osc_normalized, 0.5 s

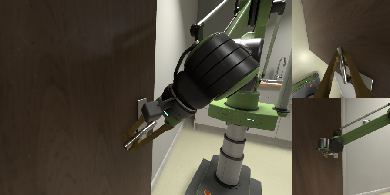R 955 -183 996, 3 -67 -74, 12 -73 67, 11. Camera 1185 33 1195, -77 -58 -26, -60 80 1

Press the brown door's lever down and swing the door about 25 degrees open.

[0.132, 0.452, 0.108, -0.042, -0.282, -0.186, 0.99]
